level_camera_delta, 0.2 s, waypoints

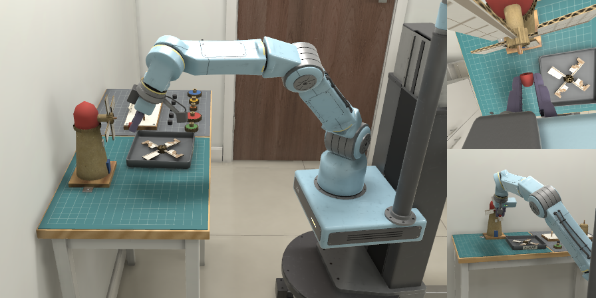R -205 544 1072, -46 89 0, -2 -1 100, 18. Base. Camera 693, 1 49 87, 100 -2 0

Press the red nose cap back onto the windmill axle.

R485481501500500500494
